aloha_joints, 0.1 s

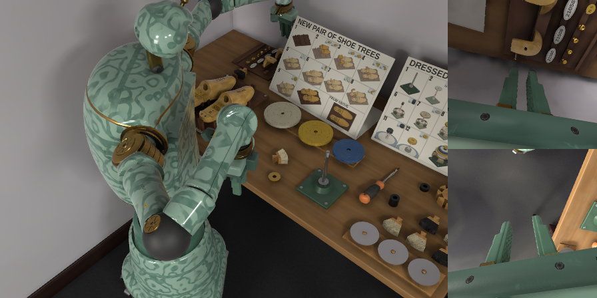R joints 127 64 -88 134 -106 126 -139, 325 -249 1118, 0 0 -100, 21 98 0, 30. L joints 79 85 -66 66 115 -104 66, 410 692 980, 9 10 -99, -79 61 -1, 13. Torso joints 304. Base. Camera 432 -978 1982, -13 70 -71, 99 13 -6
[1.371, 1.478, -1.159, 1.156, 2.014, -1.814, 1.153, 0.12, 2.209, 1.113, -1.537, 2.336, -1.852, 2.191, -2.424, 0.27, 0.304, 0.000, 0.000, 0.000]

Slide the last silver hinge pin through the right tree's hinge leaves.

[1.302, 1.418, -1.182, 1.082, 1.966, -1.677, 1.081, 0.12, 2.209, 1.113, -1.537, 2.337, -1.852, 2.192, -2.424, 0.27, 0.304, 0.000, 0.000, 0.000]
